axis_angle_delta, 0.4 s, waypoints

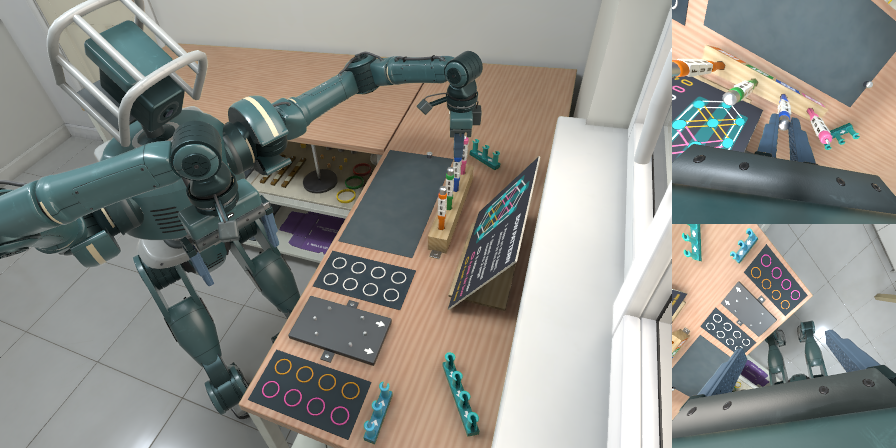R 416 -18 1100, 0 0 -100, 0 -100 0, 110. L 313 594 937, -1 0 -100, -70 71 1, 15. Base. Camera 955 -133 1638, -63 35 -69, 59 80 -13

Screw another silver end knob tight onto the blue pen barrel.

right position: 0.0 0.0 0.0
left position: 0.0 0.1 -0.1; rotation: 0.01 0.00 -1.00 25.3; gripper: 2.5
base: 0.0 0.0 0.0
